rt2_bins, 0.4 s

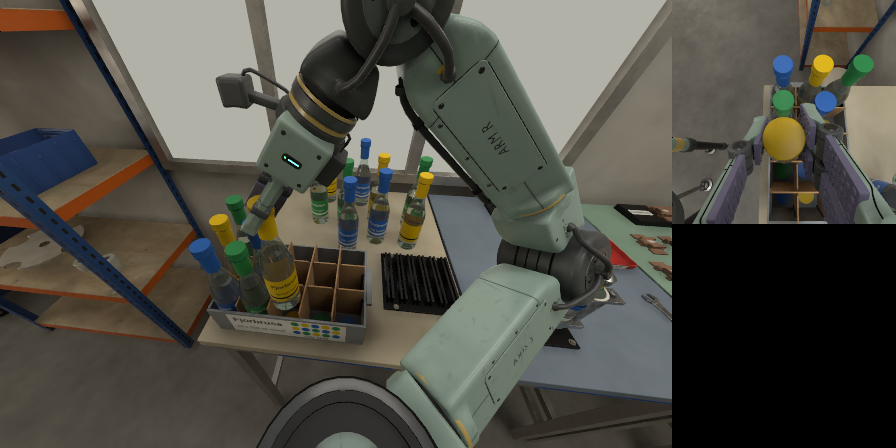R 459 135 318, 1 57 -82, 100 0 0, 29. Base. Head 6 42. Camera 239 9 508, 74 8 -67, 11 -99 0

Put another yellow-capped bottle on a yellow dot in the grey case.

0 128 128 78 128 128 128 255 128 128 128 128 128
